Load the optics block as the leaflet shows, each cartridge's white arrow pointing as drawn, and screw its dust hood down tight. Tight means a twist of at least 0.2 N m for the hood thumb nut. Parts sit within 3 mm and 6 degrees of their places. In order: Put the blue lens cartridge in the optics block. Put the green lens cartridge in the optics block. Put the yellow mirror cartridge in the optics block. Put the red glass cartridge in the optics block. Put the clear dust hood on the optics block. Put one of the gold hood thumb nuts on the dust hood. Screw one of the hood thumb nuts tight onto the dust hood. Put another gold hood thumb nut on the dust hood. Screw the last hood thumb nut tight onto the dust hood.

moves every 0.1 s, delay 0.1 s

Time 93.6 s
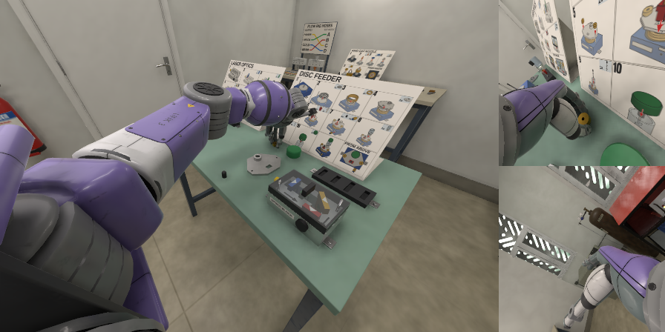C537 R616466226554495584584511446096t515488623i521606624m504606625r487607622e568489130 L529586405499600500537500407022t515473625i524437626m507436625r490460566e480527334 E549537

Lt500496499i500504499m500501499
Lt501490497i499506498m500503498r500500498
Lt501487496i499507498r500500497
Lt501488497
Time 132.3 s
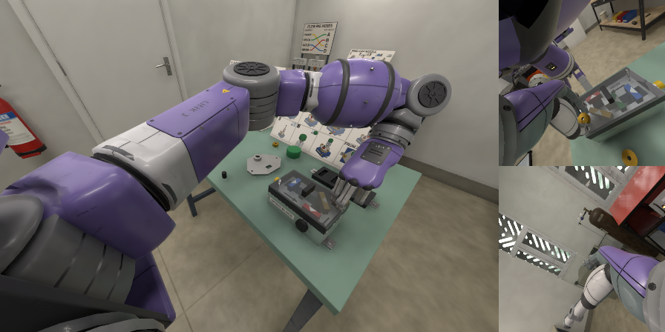C537 R616466226554495584584511446096t515488623i521606624m504606625r487607622e568489130 L553567311500600500580500560019t515470624i523438626m507437625r490457556e502517325 E549537

L500500500501542500500e512481487
L500501501500529500500
L500500501500514500500
hold
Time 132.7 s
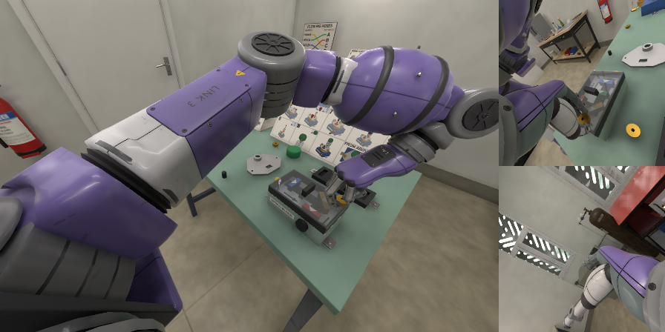C537 R616466226554495584584511446096t515488623i521606624m504606625r487607622e568489130 L553567311500600500600500509019t515471624i523438626m507437624r490457556e509508319 E549537

hold
Lt502487497i499510497m500504499
L500500500500499500500t501495499i500504499m500502500
L500500500500498500500t500501500i500499500m500499500
L500500500500495500500t500501500
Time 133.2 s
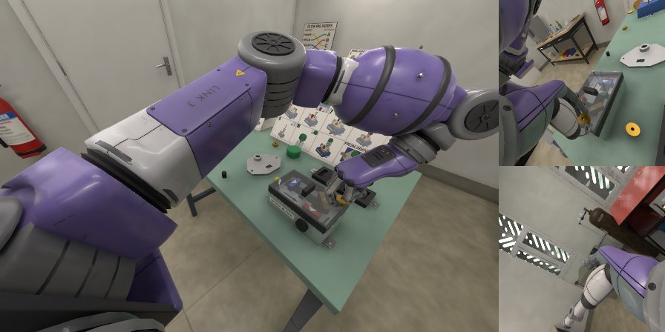C537 R616466226554495584584511446096t515488623i521606624m504606625r487607622e568489130 L553567311500600501600500509019t515471624i524438626m507437625r490457556e509508319 E549537

L500501500500484500500t500501500i499498500m500498500e499500501
L500501500500471500500t500502500i499498500m500497500
L500500500500458500500t500505500i500494500m500495500r500500501e489503508
L500500501500449499500t501505500i500492499r500502505
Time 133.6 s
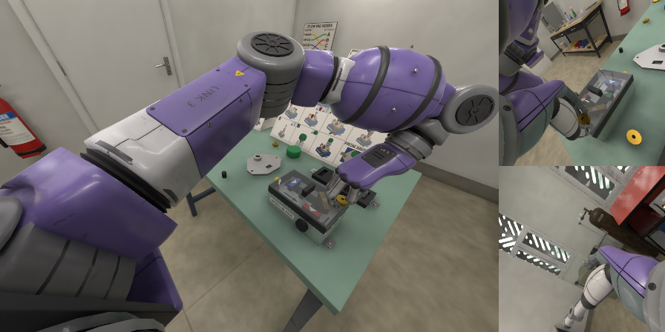C537 R616466226554495584584511446096t515488623i521606624m504606625r487607622e568489130 L553567311500600501597500526023t514473624i523436626m507435625r490457556e508509320 E549537

L500499501500446499500t501503500i501494499m500497500r500503506e472502517
L500500500500445499500i500498500r500502507
L500500500500445499500r500501505e458498518
L499500500499445499500i500501500
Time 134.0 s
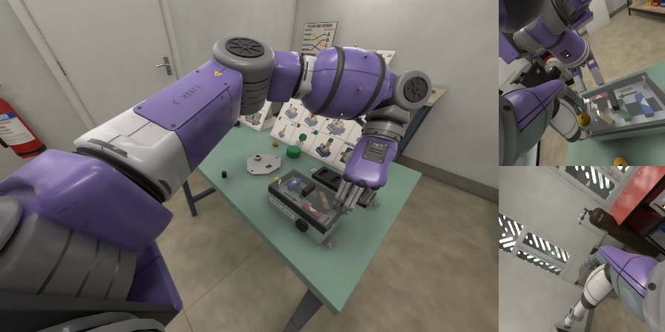C537 R616466226554495584584511446096t515488623i521606624m504606625r487607622e568489130 L554567311500600502543499590034t515477624i524428625m507430625r490460562e497510327 E549537

L499499500499445499500r500500502
L499499500499446499500
L499500500500445499500e448500507
L500500500500446499500
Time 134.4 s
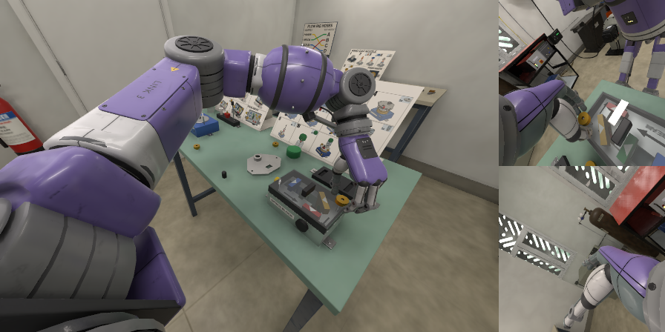C537 R616466226554495584584511446096t515488623i521606624m504606625r487607622e568489130 L553567311499600501463499593033t515478624i523429625m507430625r490460566e476509332 E549537

L500499499500453498500
L500499499500460498500
L500500499500464499500
L499500499500464499500e490491496
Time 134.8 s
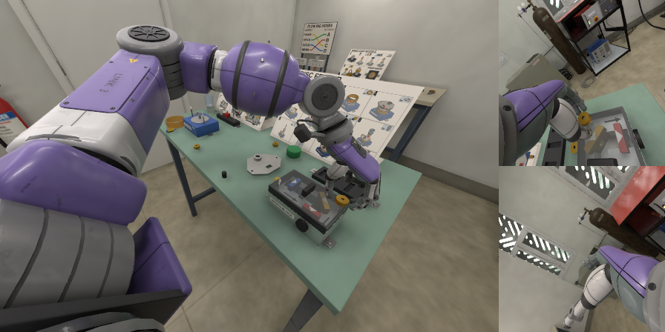C537 R616466226554495584584511446096t515488623i521606624m504606625r487607622e568489130 L553567312499600501411499545033t515478624i524429625m507430625r490460566e461505332 E549537

L499500498500465500500e494501500
L500500499500464500500e501506502
L501500500500461500500e509511504
L501499500500456499500e518509504
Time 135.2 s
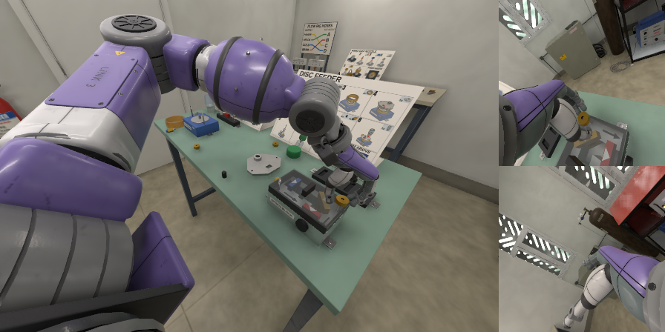C537 R616466226554495584584511446096t515488623i521606624m504606625r487607622e568489130 L553567311499600501400499493033t515478624i524429625m507430625r490460566e459503331 E549537

L501499500500451499500
L501500500501449500500
L501500500501446500500
L501500500501445500500e555485484
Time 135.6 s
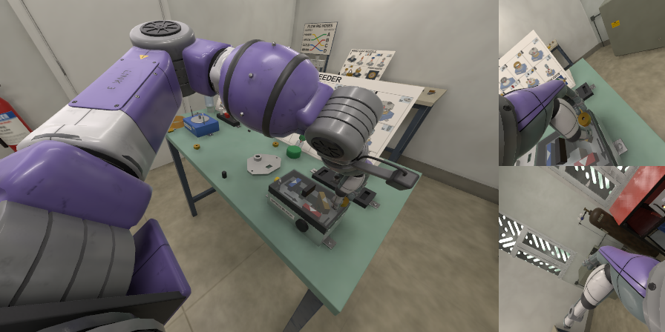C537 R616466226554495584584511446096t515488623i521606624m504606625r487607622e568489130 L553567311500600500430499429034t515478624i524429625m507430625r490460566e471504331 E549537

L500500499500444501500
L500500500500444501500e549489478
L500501500501443501500
L499500499501445501500e537493478
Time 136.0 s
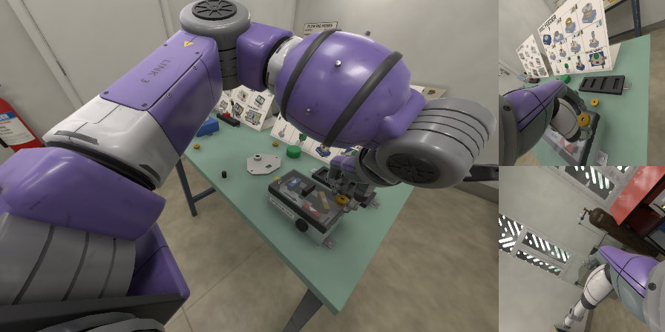C537 R616466226555495584584511446096t515488623i521606624m504606625r487607622e568489130 L553567311501600500505500400034t515478624i524429625m507430625r490460566e493499324 E549537

L499500499500449501500e529492479
L500499499500459501500e522491481
L500500499500473500500
L501500500500488500500
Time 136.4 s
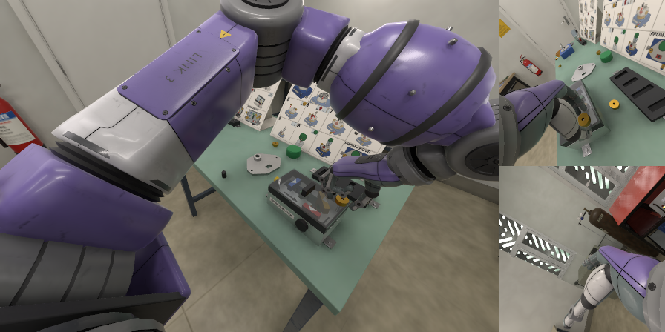C537 R616466226554495584584511446096t515488623i521606624m504606625r487607622e568489130 L553567311500600501571501430034t515478624i524429625m507430625r490460566e506496316 E549537

hold
L500500500
hold
Lt500495500i500504500m500504500
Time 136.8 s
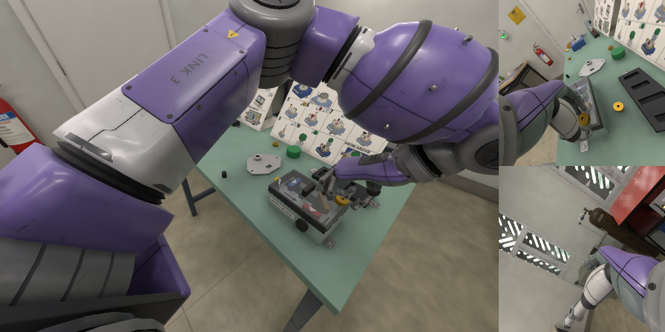C537 R616466226554495584584511446096t515488623i521606624m504606625r487607622e568489130 L553567311499600501578501438034t515478624i524429625m507430625r490460566e507496315 E549537

L500500500499501499500
L500500500499502499500t500495500i500505500m500504500
L499500500500502500500t500496500i500505500m500504500
L499500500500502500500t500496500i500505500m500504500
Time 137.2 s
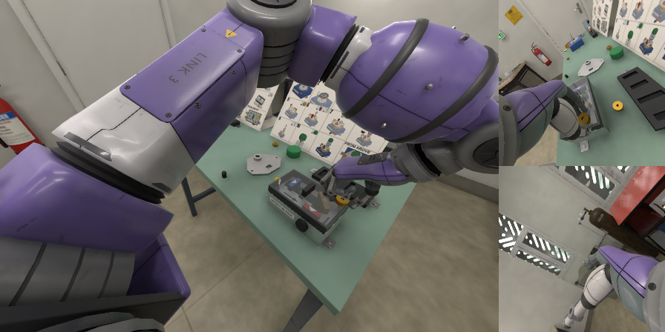C537 R616466226554495584584511446096t515488623i521606624m504606625r487607622e568489130 L553567311500600500577500437025t515473624i524433625m507434625r490460566e506496315 E549537

L500500500500503500500t500501500i500505500m500504500
L500500500500505500500t500499500i500501500m499500500
L500500500500507500500t500492498i499503499m499502499r500500499
L500500500500514500500t501485496i499505498m499505498r500500497e495494500
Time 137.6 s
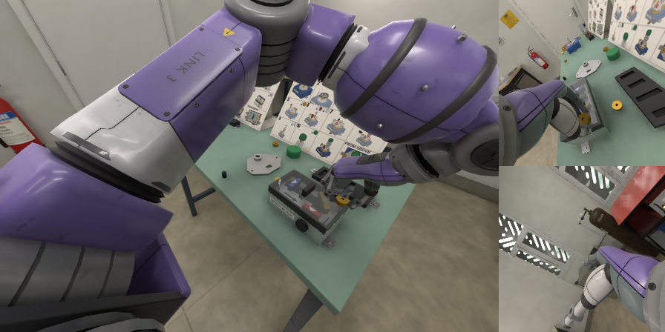C537 R616466226554495584584511446096t515488623i521606624m504606625r487607622e568489130 L553567311500600500573500432022t515473625i524436626m506436625r490460566e506496316 E549537

L500500500500524500500t501481494i499508497m500507497
L500500500500535500500t501483495m500507497r500500497
L500500500500545500500i499509497m500507497r500500497e475493511
L500500500500552500500e466502519
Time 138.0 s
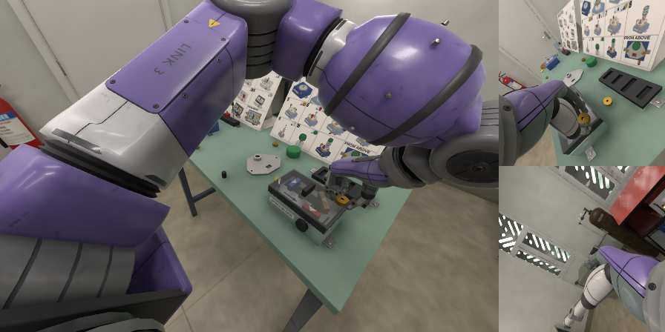C537 R616466226554495584584511446096t515488623i521606624m504606625r487607622e568489130 L553567311500600500538500408018t516470624i524437625m506437625r490460562e502493317 E549537

L500500500500554500500r500500497e459519528
L500500500500554499500r500499497
L500500500500554499500
L500500500500553500500e447524519
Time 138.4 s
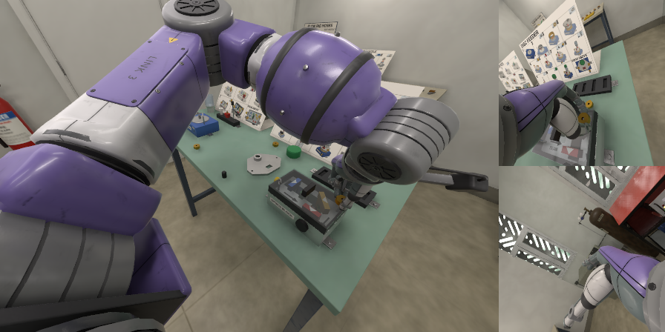C537 R616466226554495584584511446096t515488623i521606624m504606625r487607622e568489129 L553567311500600500459500409018t516470624i524437625m506438624r490459559e484498327 E549537

L500500500500554500500r500499498
L499500500500552500500
L499500500500547499500
L500500500499544500500t500484495i498508498r500499499
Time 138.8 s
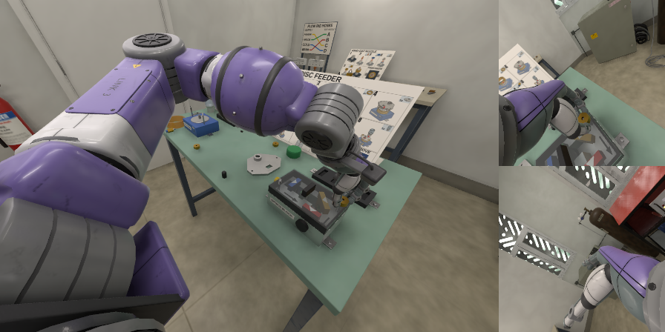C537 R616466226554495584584511446096t515488623i521606624m504606625r487607622e568489129 L553567311500600500407500464018t516470624i524437625m506437625r490458557e463508333 E549537

L500500500499543500500
L500500500500543500500
L500500500500542500500
L500500500500544500500
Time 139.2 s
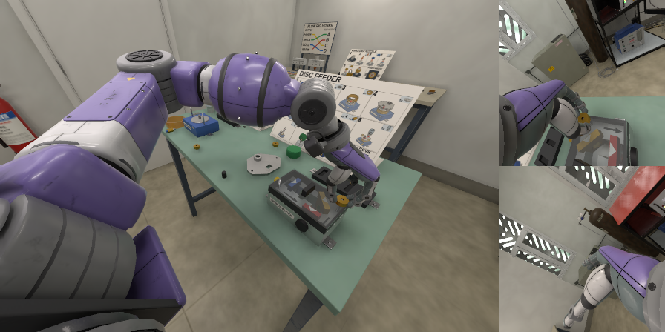C537 R616466226554495584584511446096t515488623i521606624m504606625r487607622e568489130 L553567311500600500404500528018t516470624i523437625m506437625r490457556e458514334 E549537

L500500500500546500500
L500500500500550500500
L500501500500552500500e541508499
L500501500500555500500
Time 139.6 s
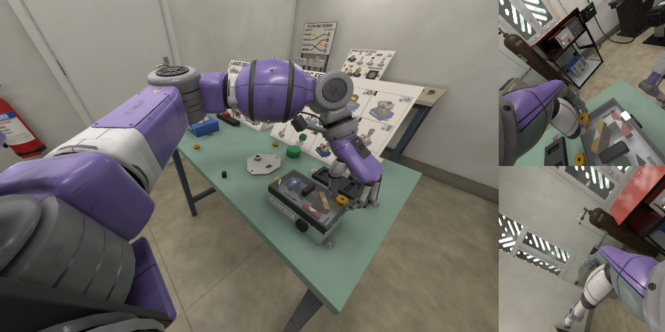C537 R616466226554495584584511446096t515488623i521606624m504606625r487607622e568489130 L553567311500600500445500584018t515470624i523437625m506437625r490457556e467520335 E549537

L500500500500555500500e550501491
L500500500501555500500
L500501499501555500500
L500501499501553500500e542496483
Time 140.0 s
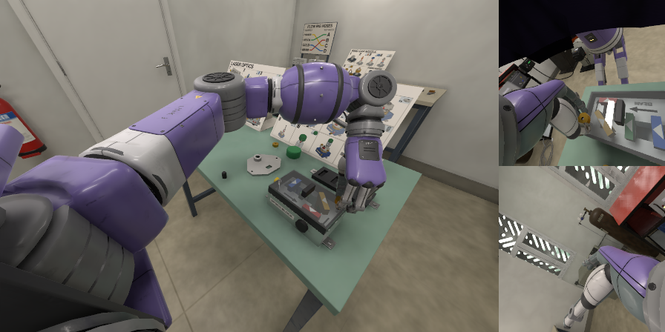C537 R616466226554495584584511446096t515488623i521606624m504606625r487607622e568489130 L553568311501600499515501599018t515470624i523437625m506437625r490457556e488522332 E549537

L500501499502554500500e538481481
L500500499502555500500e531469478
L500500500502553500500e524468479
L500500500502544500500e516474483
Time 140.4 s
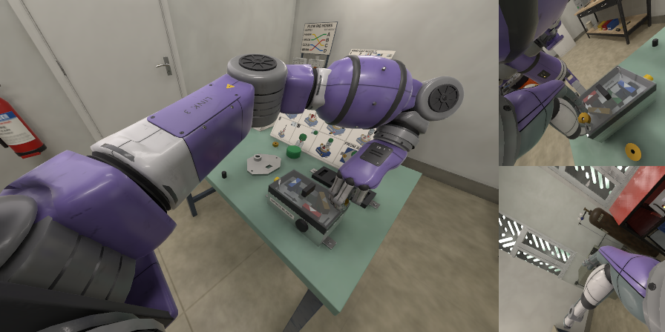C537 R616466226554495584584511446096t515488623i521606624m504606625r487607622e568489130 L553567311501600499587500549018t516470624i523437625m506438624r490457556e504515324 E549537

L500500500502535500500
L500500500501519500500
L500500500501508500500
Lt498483495m500506498
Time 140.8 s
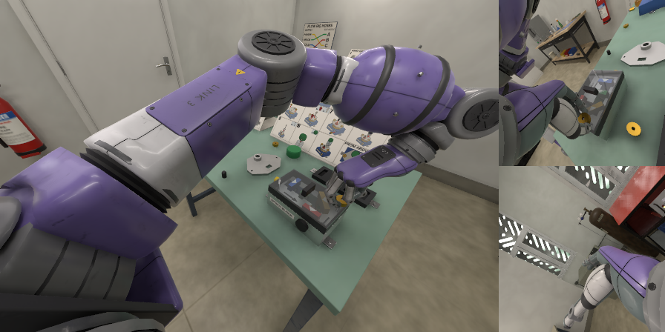C537 R616466226554495584584511446096t515488623i521606624m504606625r487607622e568489130 L553567311500600499600500508018t516470624i523437625m506438624r490457556e509508319 E549537

hold
Lt498487497i499506498m500504499
L500500500501499499500t500496499i500502499m500502499
Lt501501500i500499500m500500499
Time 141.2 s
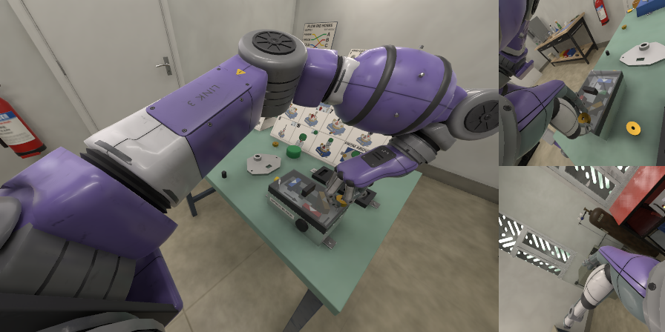C537 R616466226554495584584511446096t515488623i521606624m504606625r487607622e568489130 L553567311500600499600500508019t516470624i523437625m506437625r490457556e509508319 E549537

L499500500501498500500t500501500i500499500m500499500
L500499500501494500500t500502500i500498500m500498500
L500500501500484500500t500502500i500498500m500497500e498499501
L500500501500472500500t500505500i500494500m500494500r500501502
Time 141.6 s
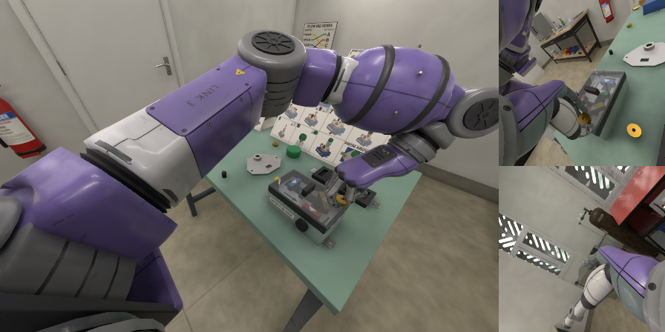C537 R616466226554495584584511446096t515488623i521606624m504606625r487607622e568489130 L553567311500600500599500515023t516473625i524435625m506436625r490457556e509508319 E549537

L500500501500459500500t499504500r500501505
L499501501500450500500r500501505e480505514
L499500501500446500500m500498501r500501506
L500500500500445500500r500501505e466498517
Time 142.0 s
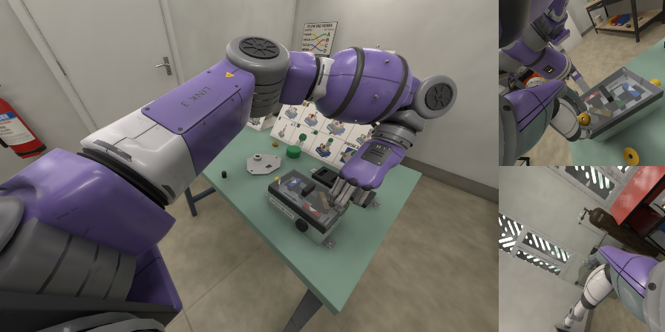C537 R616466226554495584584511446096t515488623i521606624m504606625r487607622e568489130 L553567311500600500569500572033t516477625i524429625m506430625r490458561e504510323 E549537

L500500500500446499500r500501504
L500499501500445499500
L499500501499444499500
L499500500499445499500r500500501e447504512
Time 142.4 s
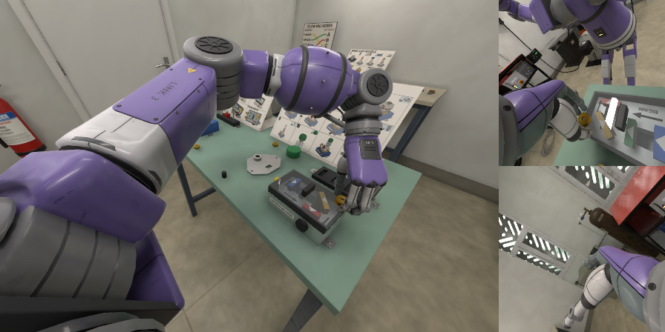C537 R616466226554495584584511446096t515488623i521606624m504606625r487607622e568489130 L553567311500600501493499600033t516477625i524429625m506429626r490460565e487509330 E549537

L499500500500445500500
L500499500500446499500
L500499499500453499500
L500499499500460499500e477478493
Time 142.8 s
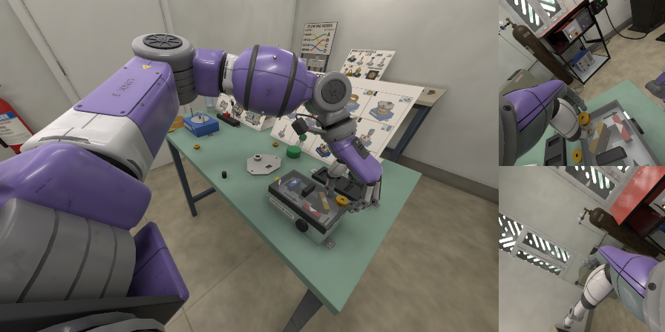C537 R616466226554495584584511446096t515488623i521606624m504606625r487607622e568489130 L553568311499600500423499564033t516477625i524429625m506429626r490460566e466508333 E549537

L500500500500462499500e485476491
L499500499500465499500e490486494
L499500498500466499500e494496498
L500500499500465500500e500502501
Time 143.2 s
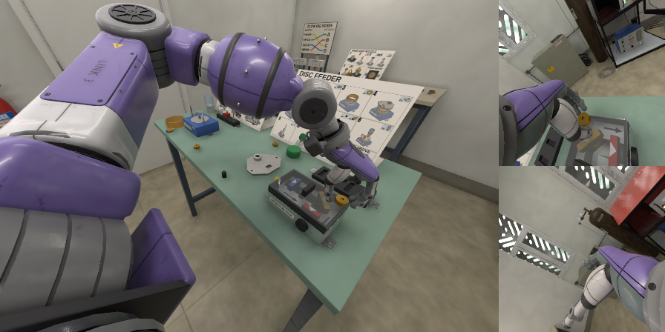C537 R616466226554495584584511446096t515488623i521606624m504606625r487607622e568489130 L553567311500600500402500520033t516477625i524429625m506429626r490460566e459500330 E549537

L500500500500462500500e507507503
L501500500500457500500e516514506
L501499501500453499500e528515505
L501500501500448500500
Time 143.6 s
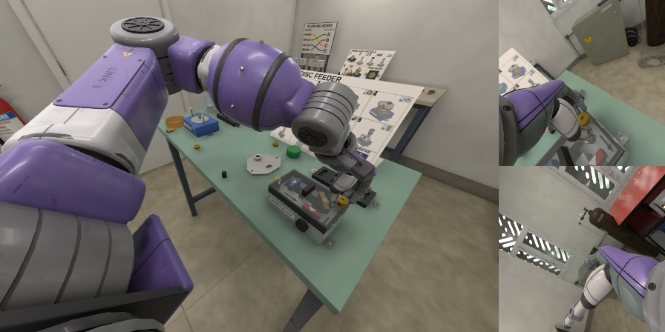C537 R616466226554495584584511446096t515488623i521606624m504606625r487607622e568489130 L553567311500600500411500455033t516477625i524429625m506429626r490460566e462503331 E549537

L501500500500446500500
L501500499500444500500e556487486
L500500499500444501500e554485481
L500500500500445502500e550489479
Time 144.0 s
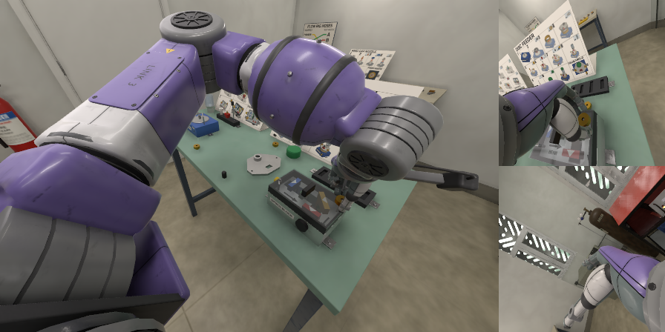C537 R616466226555495584584511446096t515488623i521606624m504606625r487607622e568489130 L553567311502600499471499404033t516477625i524429625m506429626r490460566e481502329 E549537

L500500500500445502500
L500501499500445502500e538493478
L500501499500449501500e531489477
L500499499500457501500e522490481
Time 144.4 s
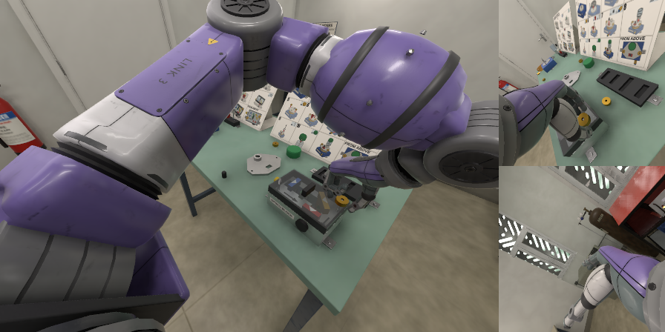C537 R616466226555495584584511446096t515488623i521606624m504606625r487607622e568489130 L553567311501600500551499414033t516477625i524429625m506429626r490460566e500498321 E549537

L500500499500471501500
L500500500500487500500
hold
L500500500500500500500
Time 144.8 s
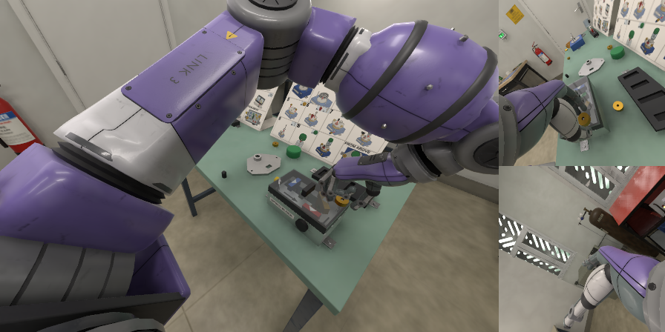C537 R616466226554495584584511446096t515488623i521606624m504606625r487607622e568489130 L553567311501600500578500438033t516477625i524429625m506429626r490460566e507496316 E549537

L500500500
Lt499494500i500505500m500506500
L500501500500501500500
L500501500t500494500i500505500m500506500
L500501500500502501500t500495500i500505500m500506500
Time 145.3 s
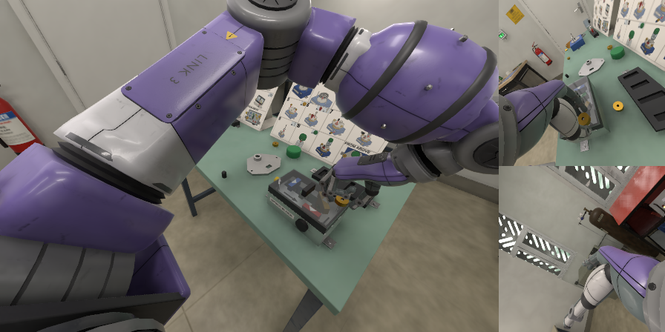C537 R616466226554495584584511446096t515488623i521606624m504606625r487607622e568489130 L553567311500600500578500437025t515473625i524433625m506434626r490460566e507497316 E549537

L500500500500503501500t500500499i500505500m500506500
L500500500500503500500i500506500m500501500
L500500500500504500500t501492498i499503499m500504498r500500499
L500500500500507500500t501485497i499505498m500506497r500500497
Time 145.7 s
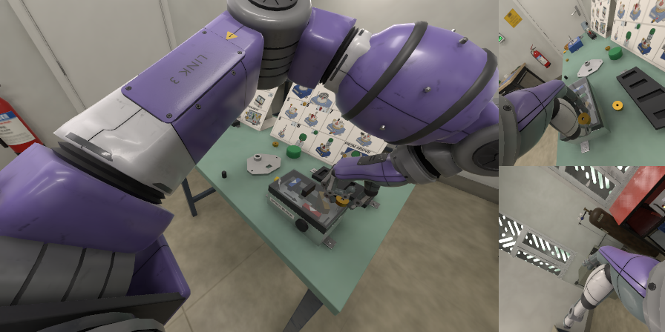C537 R616466226554495584584511446096t515488623i521606624m504606625r487607622e568489130 L553567311500600500576500435022t515473624i524437626m506437627r490460566e506496316 E549537

L501500500500513500500t501482495i499506497m500508496
L500500500500523500500t501486496i499506498m500506497r500500497
L500500500500534499500r500500497e483491506
L500500501500545499500m500507497
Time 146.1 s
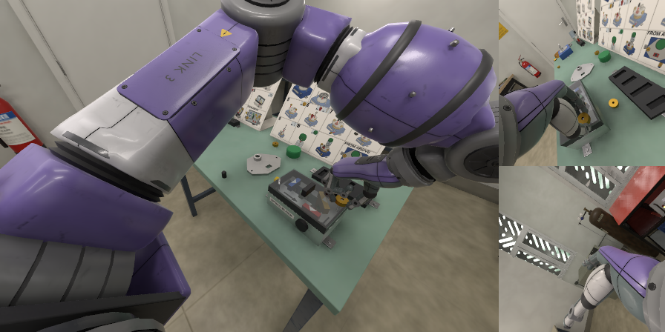C537 R616466226554495584584511446096t515488623i521606624m504606625r487607622e568489130 L553567311499600500560500420019t516470624i524437625m506437625r490460563e504496317 E549537

L500500500500551500500t500485496i499507498r500500497
L500500500500554500500t500483495m500508497e459510524
L500500500499554500500i499508498r500499497e453523528
L500500500500555500500t500483495r500499497
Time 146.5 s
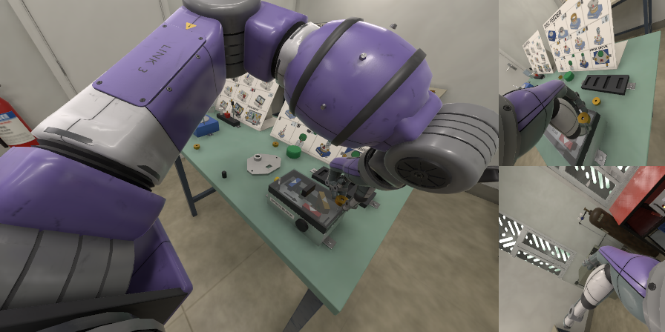C537 R616466226554495584584511446096t515488623i521606624m504606625r487607622e568489130 L553568311500600500491500400018t516470624i524437625m506437625r490460560e491495324 E549537

L500500500500555500500
L500500500500555500500
L500500500500551500500m500509496r500499499e455517508
L500500500499549500500
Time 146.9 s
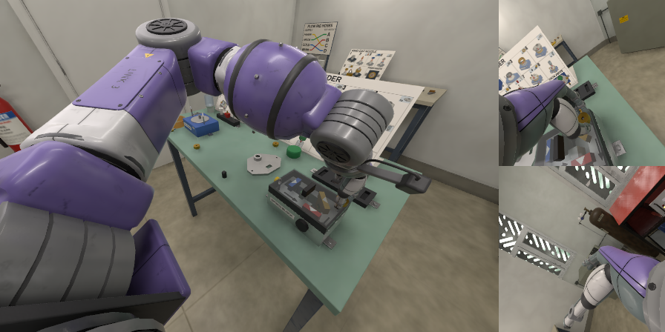C537 R616466226554495584584511446096t515488623i521606624m504606625r487607622e568489130 L553567311499600500421499439018t515470624i524437625m506437626r490459557e469505332 E549537

L500500500499545500500
L500500500500543499500e488509501
L500500500500541499500e496515503
L500500500500542500500e506523505
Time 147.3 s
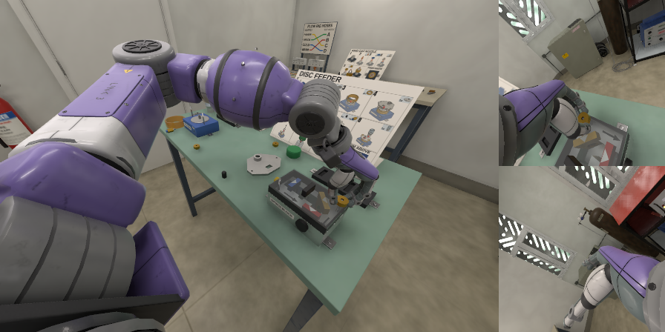C537 R616466226554495584584511446096t515488623i521606624m504606625r487607622e568489129 L553568311499600500400499504018t515470624i524437625m506437625r490458556e458510333 E549537

L500500500500544500500
L500500500500546500500
L500500500500548500500
L500500499500552500500e541507499
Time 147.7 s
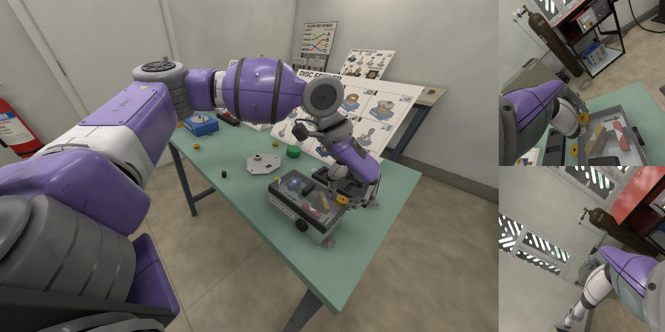C537 R616466226554495584584511446096t515488623i521606624m504606625r487607622e568489130 L553567311500600500423500564018t516470624i524437626m506437625r490458556e463518335 E549537

L500501499500555500500
L500501500500554500500
L500500500500554501500e550499487
L500500499501555501500
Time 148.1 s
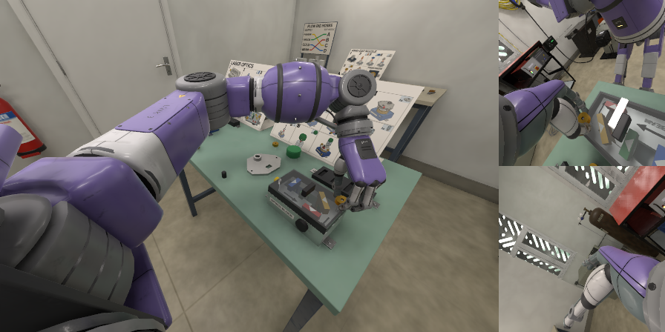C537 R616466226554495584584511446096t515488623i521606624m504606625r487607622e568489130 L553568311501600499492501600018t516470624i524437626m506437625r490458556e482522333 E549537

L500501499502554500500e541497483
L500501499501553500500e537484481
L500500499502554500500e532469478
L500500500502553500500i498508497m500507497r500499500e525465478
